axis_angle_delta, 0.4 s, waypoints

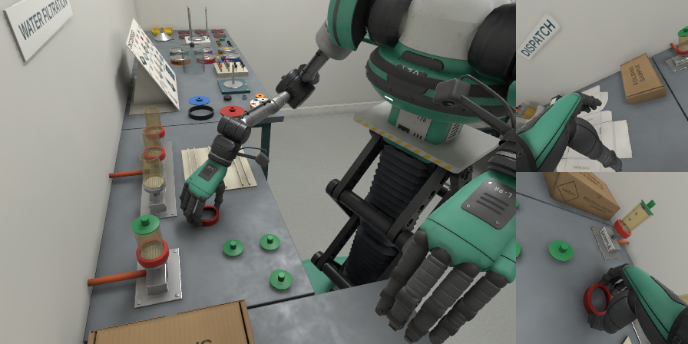R 470 -208 16, 5 -8 -100, 94 33 2, 55, tips 15 12 124, 21 82 125, 4 81 125, -12 76 122, -27 78 109. L 440 270 287, 1 0 -100, -100 0 -1, 96, tips 15 12 123, 21 -106 124, 4 -106 125, -13 -107 122, -28 -104 102. Camera 714 330 585, -48 -64 -60, -82 57 3

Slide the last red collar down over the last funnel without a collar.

right position: 0.0 0.0 0.6; rotation: -0.54 -0.81 -0.22 0.5; gripper: 4.1; thumb: 0.1 0.8 -0.1; index: -0.1 -0.5 -0.1; middle: 0.0 -0.4 -0.1; ring: 0.0 -0.1 0.0; little: 0.0 0.0 0.0
left position: 0.0 0.0 0.0; rotation: -0.41 0.91 0.05 0.5
